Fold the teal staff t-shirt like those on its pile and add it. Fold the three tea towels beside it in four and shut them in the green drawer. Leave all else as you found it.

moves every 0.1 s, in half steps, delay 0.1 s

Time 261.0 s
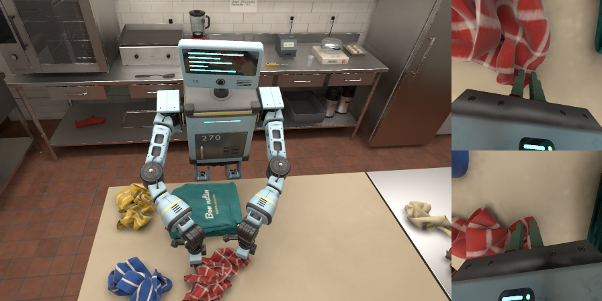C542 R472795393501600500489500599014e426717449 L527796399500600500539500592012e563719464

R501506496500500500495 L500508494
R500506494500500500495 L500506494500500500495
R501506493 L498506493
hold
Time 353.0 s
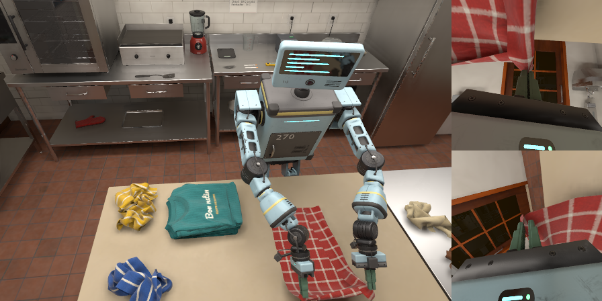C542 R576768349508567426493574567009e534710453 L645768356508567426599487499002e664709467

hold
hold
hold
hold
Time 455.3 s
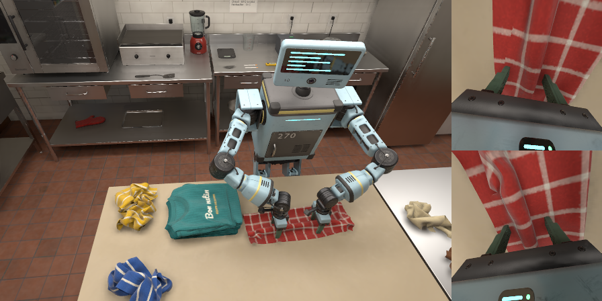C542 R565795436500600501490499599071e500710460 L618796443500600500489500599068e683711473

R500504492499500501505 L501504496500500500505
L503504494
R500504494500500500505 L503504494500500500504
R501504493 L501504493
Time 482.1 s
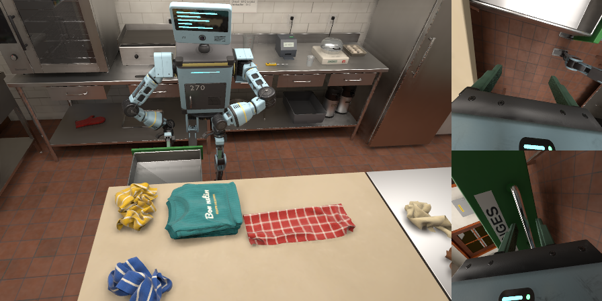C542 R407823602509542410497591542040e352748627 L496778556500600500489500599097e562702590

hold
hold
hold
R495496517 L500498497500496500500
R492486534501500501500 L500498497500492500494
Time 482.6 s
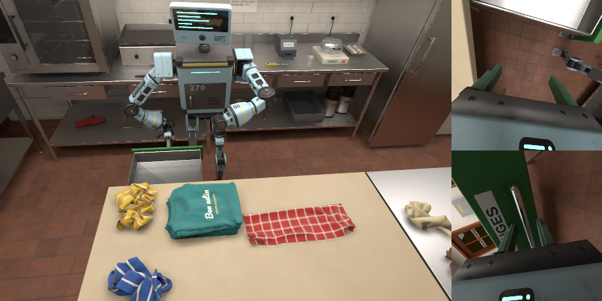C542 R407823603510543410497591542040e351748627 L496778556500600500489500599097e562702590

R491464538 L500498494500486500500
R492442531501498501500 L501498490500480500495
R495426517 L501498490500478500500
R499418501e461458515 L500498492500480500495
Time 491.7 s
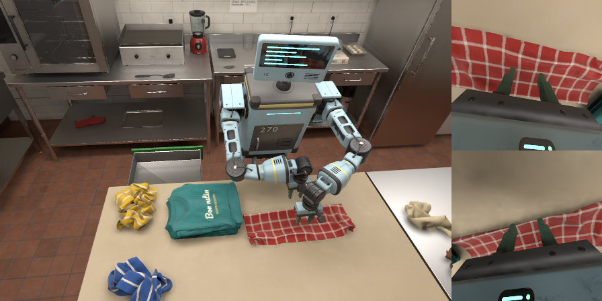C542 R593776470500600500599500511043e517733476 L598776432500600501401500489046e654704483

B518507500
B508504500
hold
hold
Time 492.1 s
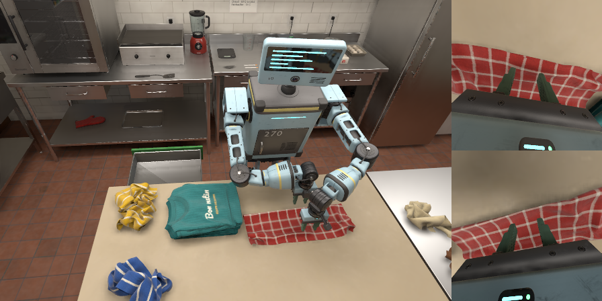C542 R597776463500600500599500511043e521733468 L601776426500600501401500489046e659704475

hold
hold
hold
hold
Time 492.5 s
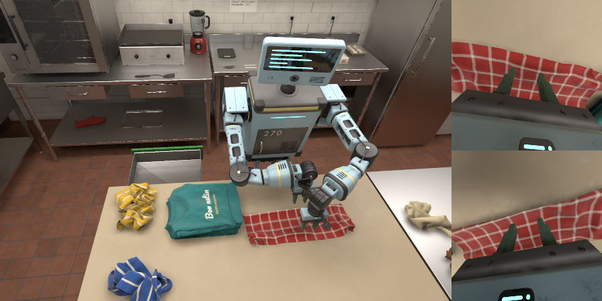C542 R597776464500600500599500511043e521733468 L601776426500600501401500489046e658704475

hold
hold
R500502500 L500502500
R501510499 L500510500
R501520499500500500503 L501520499
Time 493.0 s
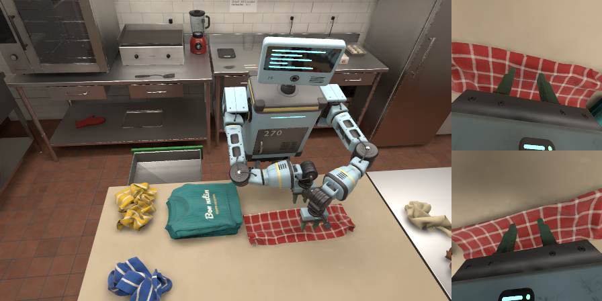C542 R597776464500600500599500511043e521733468 L601776426500600500401500489046e659704475

R501532499 L501534499
R501542499500498500500 L503544500500498500500
R501546499 L503548500
R501544499 L503544497
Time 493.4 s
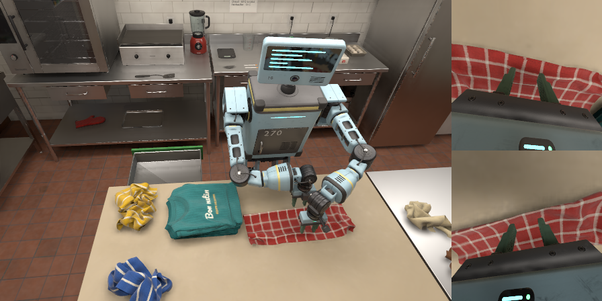C542 R597783464500600500599500512046e521735470 L602783426500600501401500489046e657708475

R501536499 L501536499499498499500
R501524499 L500524500
R501514499 L501512501
hold
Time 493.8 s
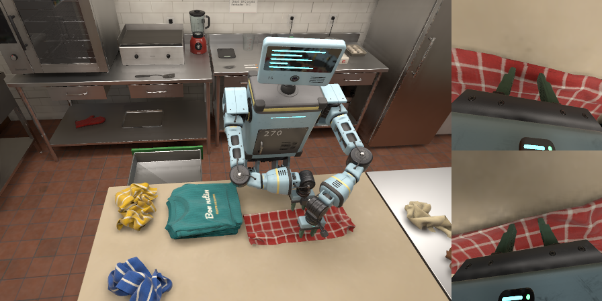C542 R597791463500600500599500512046e521738472 L602791426500600500401500487046e656712476

hold
hold
hold
R500502500 L500504500
R500506500 L499508499
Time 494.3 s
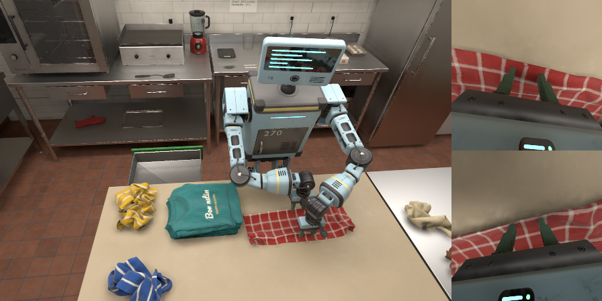C542 R597792463500600500599500512046e522739472 L602792426501600500401501487046e656713476

R500510500 L499510499
R500510500 L500510500500500503500
R500510500501498501500 L499510501
R500510500 L500512500
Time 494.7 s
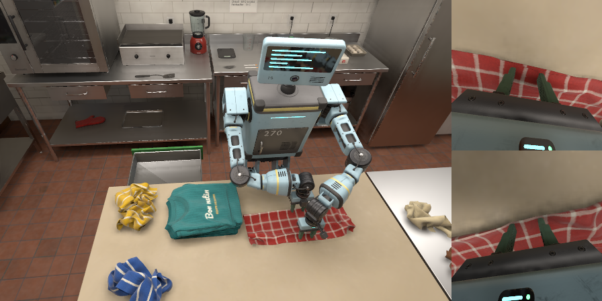C542 R597794463500600500599500512046e522739472 L602794426499600500401499487046e655714476

R499510501500500500500 L500512500
R497510500 L500510500
R499508499 L500508500
R500498500 L500500500
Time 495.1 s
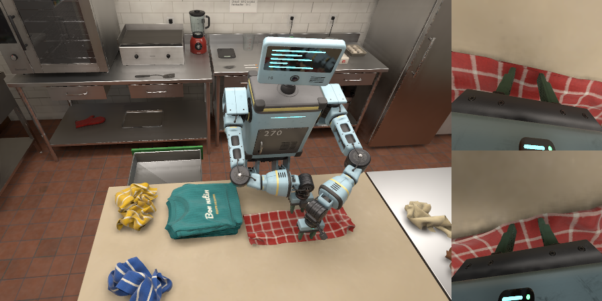C542 R597796463500600500599500513046e522740473 L602796426499600500401499487046e655715476

hold
hold
R500500500
hold
hold
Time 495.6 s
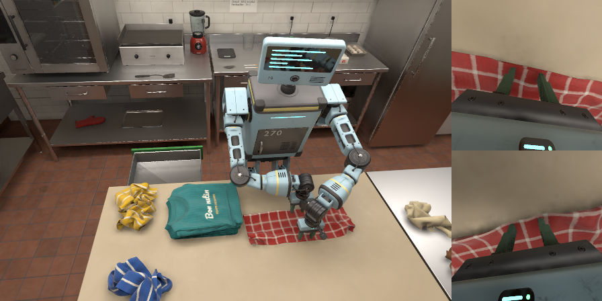C542 R597796463500600500599500513046e522740473 L602796426499600500401499487046e655715476

hold
R500502500 L500504500
R500506500
R500508500 L500506500
R500508500 L500508500
R500510500
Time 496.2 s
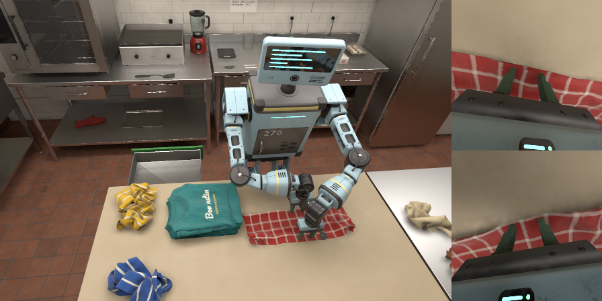C542 R597796463500600500599500513046e522740473 L602796426499600500401499487046e655715476

R500508500
hold
hold
R500506500
R500506500501500499493 L500506500500500500493
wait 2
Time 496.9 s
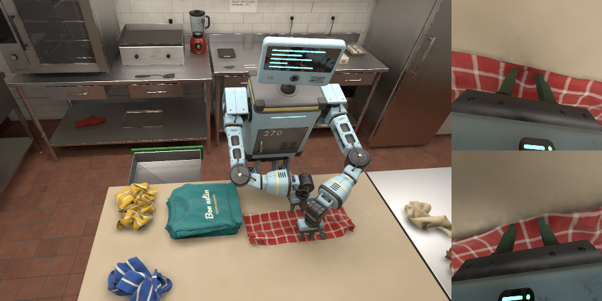C542 R597796463500600500599500513046e522740473 L602796426500600500401500487039e655715476

R500506500500500500504
hold
hold
R500506500501500499496 L501506501500500500497
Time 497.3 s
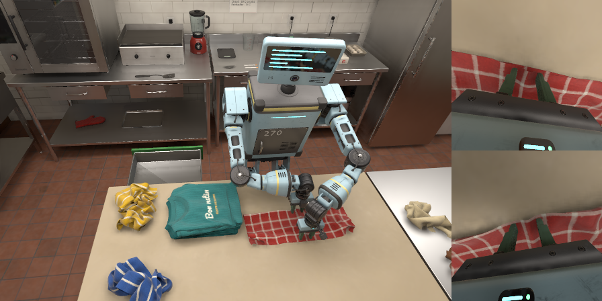C542 R597796463500600500599500513040e522740473 L602796426500600500401500487039e655715476

hold
hold
L500508500
R500508500500500500494 L500508500501500501494
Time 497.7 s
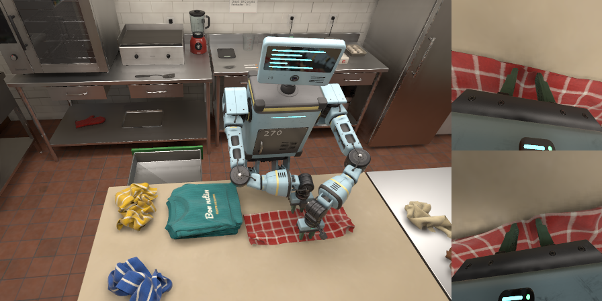C542 R597796463500600500599500513036e522740473 L602796426500600500401500487036e655715476

hold
R500506500501500501496 L500506500500500500495
hold
R499508499501500499495 L500508500500500500495
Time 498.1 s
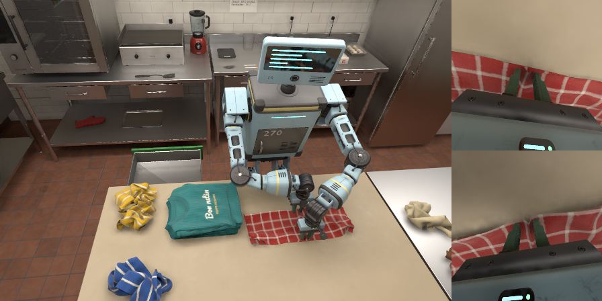C542 R597796463499600500599501513027e522740473 L602796426500600500401500487027e655715476

hold
R497506500500500500494 L499506501500500500494
hold
R500508500501500501495 L501508501501502501495
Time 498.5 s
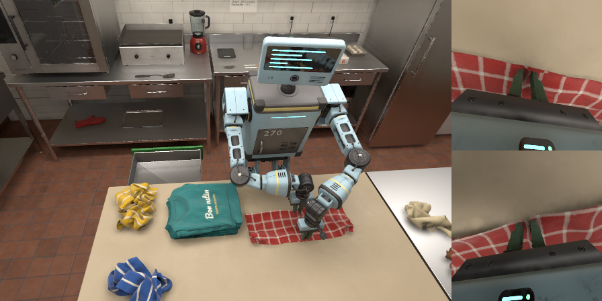C542 R597796463500600500599500513017e522740473 L602796426500600499401500487017e655715476

hold
R497508500500500500494 L500508500500500500494
R497506500500500500494 L500508500501498499494
hold
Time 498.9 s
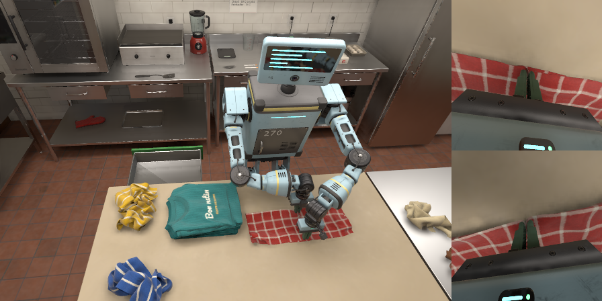C542 R597796463500600500599500513005e522740473 L602796426499600500401499487004e655715476

R499508499 L500506500500500500500
hold
L500508500
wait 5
R497506500
hold
R499508499
hold
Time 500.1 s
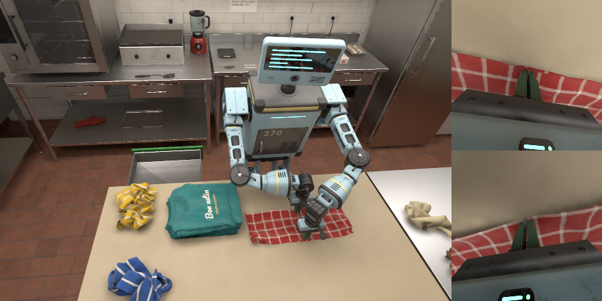C542 R597796463500600500599500513005e522740473 L602796426500600500401500487003e655715476

hold
hold
hold
hold
hold
hold
hold
hold
hold
R499506499
hold
R499508499
hold
hold
hold
hold
hold
hold
hold
hold
hold
R497506500
hold
R499508499
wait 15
R499506499
hold
R499508499
hold
hold
L500502500
L500502503
L500500506500502500495
L500496508
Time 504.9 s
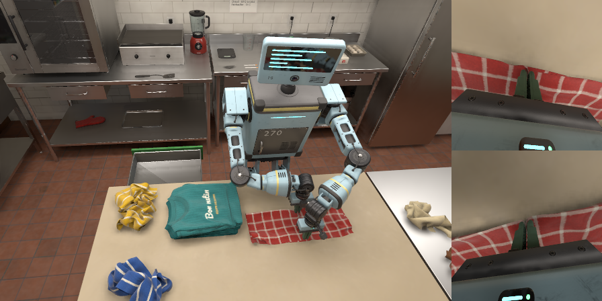C542 R597796463500600500599500513005e522740473 L602796426500600500401500487003e655715476

L499498510
L499502510
L497504509
L499504507
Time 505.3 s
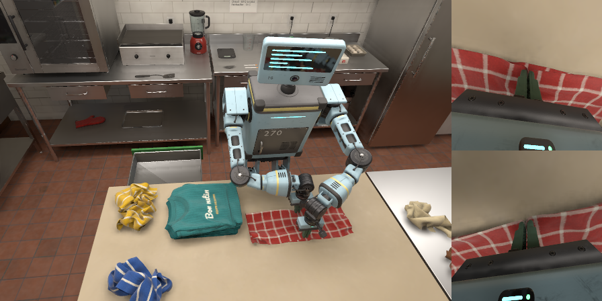C542 R597796463500600500599500513005e522740473 L602795428500600500401500488003e657715477

L500502503
hold
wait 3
L499502499
hold
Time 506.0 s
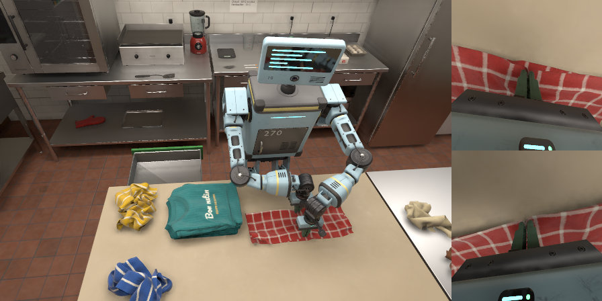C542 R597796463500600500599500513005e522740473 L602795429500600500401500488003e657715477

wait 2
L500504500
hold
L500504500
hold
L500504500501500499510
L500502500501500499506
